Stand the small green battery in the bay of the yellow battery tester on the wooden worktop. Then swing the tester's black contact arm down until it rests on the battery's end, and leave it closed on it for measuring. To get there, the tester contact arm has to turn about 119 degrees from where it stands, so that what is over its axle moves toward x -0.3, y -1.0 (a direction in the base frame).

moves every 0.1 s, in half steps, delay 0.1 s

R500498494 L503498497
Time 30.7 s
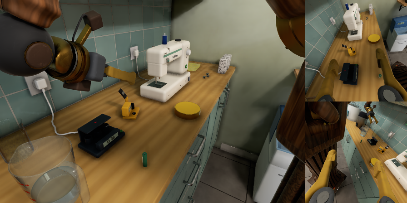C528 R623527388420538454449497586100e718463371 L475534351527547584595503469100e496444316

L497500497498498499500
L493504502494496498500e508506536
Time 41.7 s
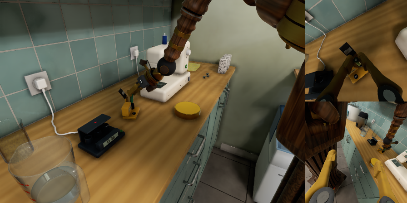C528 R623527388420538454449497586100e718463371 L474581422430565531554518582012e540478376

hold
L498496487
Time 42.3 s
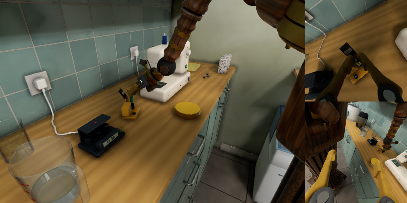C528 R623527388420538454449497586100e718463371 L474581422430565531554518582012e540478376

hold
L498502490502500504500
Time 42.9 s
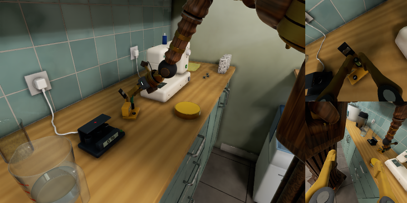C528 R623527388420538454449497586100e718463371 L474583423429563532554519582012e541480376

L495520488
L496520486
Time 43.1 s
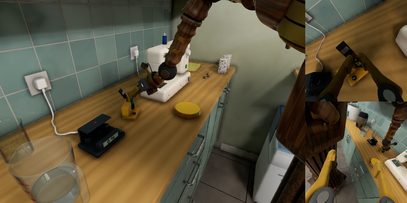C528 R623527388420538454449497586100e718463371 L474584423429562532554519582012e541482376

L496518489
L498512487
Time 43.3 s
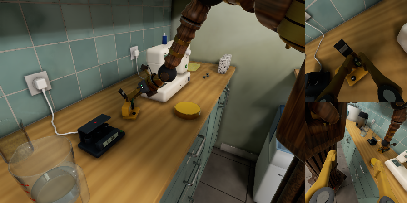C528 R623527388420538454449497586100e718463371 L474586423429562532554519582012e540483377

L499508489
hold
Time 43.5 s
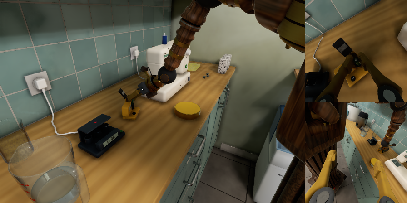C528 R623527388420538454449497586100e718463371 L474587423429562533554519582012e540485377

hold
hold
L498504490500500500510
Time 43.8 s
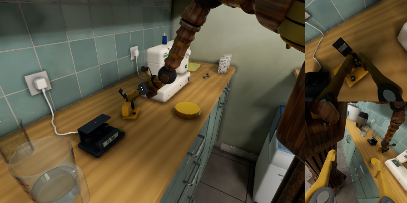C528 R623527388420538454449497586100e718463371 L474587423428562533554519582012e540485377

L498504490500500500506
L498500490
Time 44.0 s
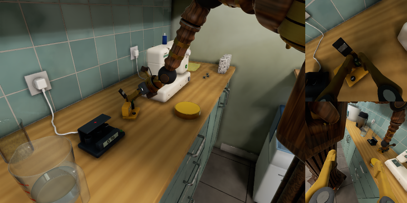C528 R623527388420538454449497586100e718463371 L474587423428562533554519582012e540485377

hold
hold
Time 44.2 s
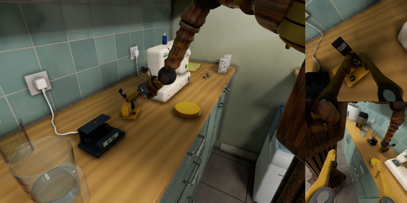C528 R623527388420538454449497586100e718463371 L474588423429562533554519582019e539486377

hold
hold
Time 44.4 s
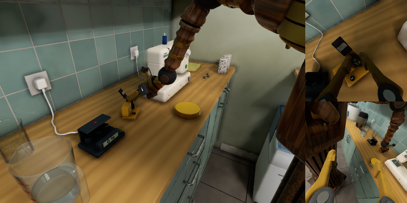C528 R623527388420538454449497586100e718463371 L474588423429562533554519582018e539485377

hold
L495488488
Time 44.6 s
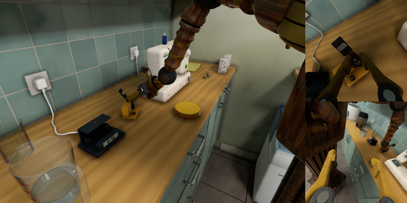C528 R623527388420538454449497586100e718463371 L474588423429562533554519582018e539485377

L491476486499500502504
L483462485500502500500
